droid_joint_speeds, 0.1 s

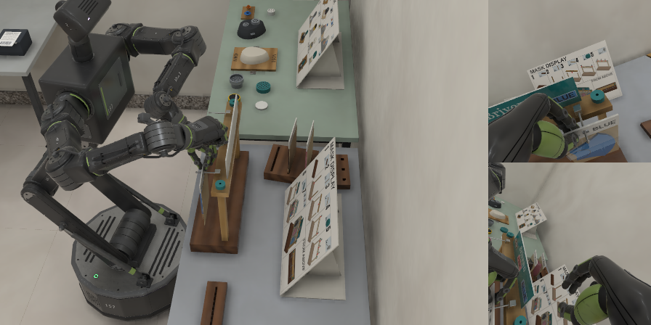R joints 117 56 -89 64 135 -78 -44, 543 -301 470, 17 30 -94, 47 81 34, 20, tips 15 29 125, 24 64 126, 7 64 125, -10 40 66, -22 39 60. L joints 108 -14 -93 79 65 -86 118, 469 -212 291, 13 -28 -95, -96 -28 -5, 0, tips 15 -40 124, 23 -52 126, 6 -54 125, -10 -43 56, -22 -41 51. Torso joints 392. Base. Camera 943 -1341 1508, -21 68 -71, 96 26 -4

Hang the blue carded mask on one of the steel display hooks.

[0.01, 0.00, 0.00, 0.00, 0.00, 0.00, 0.00, 0.79, 0.000, 0.000, 0.000, 0.000, 0.000, 0.000, 0.000, 0.000, 0.000, 0.000, 0.000, 0.000, 0.000, 0.000, 0.000, -0.03, 0.02, 0.01, -0.01, -0.03, 0.00, -0.03, 1.00, 0.000, 0.000, 0.000, 0.000, 0.000, 0.000, 0.000, 0.000, 0.000, 0.000, 0.000, 0.000, 0.000, 0.000, 0.000, -0.002, 0.000, 0.000, 0.00]
